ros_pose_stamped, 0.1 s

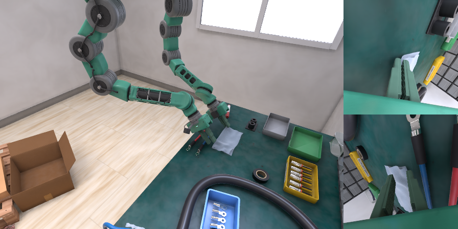R 440 -68 797, 71 4 -71, -71 -2 -71, 24. L 450 113 779, 70 4 -71, 71 3 71, 3. Base. Camera 677 -754 1439, -47 67 -57, 81 59 3
right_pose: {position: {x: 0.4397, y: -0.0678, z: 0.7968}, orientation: {x: -0.666, y: 0.641, z: -0.261, w: 0.280}}
right_gripper: {position: 0.0243}
left_pose: {position: {x: 0.4501, y: 0.1126, z: 0.7786}, orientation: {x: 0.639, y: 0.668, z: 0.279, w: 0.260}}
left_gripper: {position: 0.0027}
base: {forward: 0.0000, left: 0.0000, turn_left: 0.000}

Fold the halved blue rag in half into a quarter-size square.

right_pose: {position: {x: 0.4269, y: -0.0921, z: 0.8260}, orientation: {x: -0.670, y: 0.645, z: -0.251, w: 0.268}}
left_pose: {position: {x: 0.4502, y: 0.1125, z: 0.7788}, orientation: {x: 0.639, y: 0.668, z: 0.280, w: 0.260}}
left_gripper: {position: 0.0042}
